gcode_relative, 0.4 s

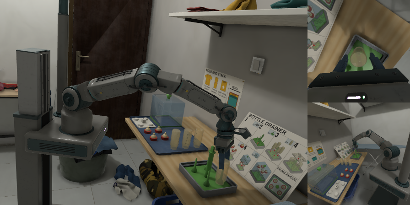R 755 -141 119, 16 -8 -98, -52 -86 -1, 65. Base. Camera 421 -1071 625, 0 96 -29, 99 4 12

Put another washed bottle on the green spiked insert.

G91 G1 X-3.0 Y2.3 Z22.2 A0.0 B0.0 C0.0 S65.8
